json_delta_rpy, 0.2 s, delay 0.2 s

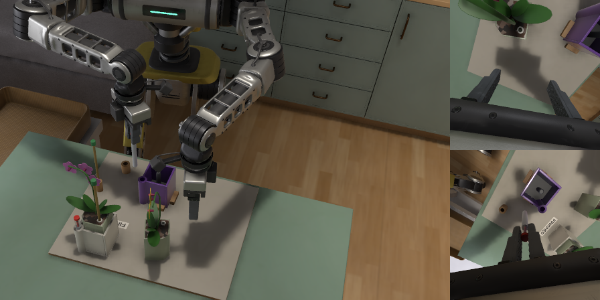R 465 -11 205, -1 0 -100, 77 63 -1, 12. L 598 160 158, 0 0 -100, -100 -9 0, 80. Base. Camera 1406 252 1120, -71 -3 -70, -11 99 7

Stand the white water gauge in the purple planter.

{"right": {"position": {"x": 8.9, "y": 6.5, "z": -5.1}, "grip": 0.08}}
